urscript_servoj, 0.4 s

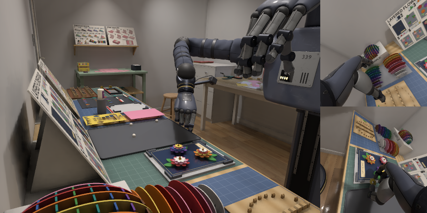R joints 100 60 -117 123 80 -35 7, 445 -155 55, 0 0 -100, 53 85 0, 9, tips 18 29 106, 18 63 108, 7 43 68, -10 41 60, -22 41 55. L joints 77 33 -35 103 52 -115 41, 563 206 315, 0 0 -100, -100 0 0, 96, tips 15 12 123, 21 -106 124, 4 -106 125, -13 -107 122, -28 -104 102. Torso joints 645. Base. Camera 896 445 345, -46 -85 -26, -88 48 2
servoj([1.7424, 1.0526, -2.0362, 2.1409, 1.4020, -0.6155, 0.1171]) # right
rq_move(231) # right
set_thumb([0.018, 0.029, 0.106]) # right
set_index([0.018, 0.063, 0.108]) # right
set_middle([0.007, 0.043, 0.068]) # right
set_ring([-0.010, 0.041, 0.060]) # right
set_little([-0.022, 0.041, 0.055]) # right
servoj([1.3421, 0.5760, -0.6089, 1.7970, 0.8999, -2.0091, 0.7084]) # left
rq_move(0) # left
set_thumb([0.015, 0.012, 0.123]) # left
set_index([0.021, -0.106, 0.124]) # left
set_middle([0.004, -0.106, 0.125]) # left
set_ring([-0.013, -0.107, 0.122]) # left
set_little([-0.028, -0.104, 0.102]) # left
set_torso([0.645])
set_base([0.000, 0.000, 0.0000])

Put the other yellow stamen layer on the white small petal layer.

servoj([1.7148, 0.7756, -1.9863, 1.9053, 1.4674, -0.5972, 0.1637]) # right
rq_move(237) # right
set_thumb([0.017, 0.030, 0.105]) # right
set_index([0.018, 0.060, 0.107]) # right
set_little([-0.021, 0.040, 0.055]) # right
servoj([1.3433, 0.5753, -0.6087, 1.7958, 0.9004, -2.0097, 0.7083]) # left
set_base([0.000, 0.000, -0.0004])
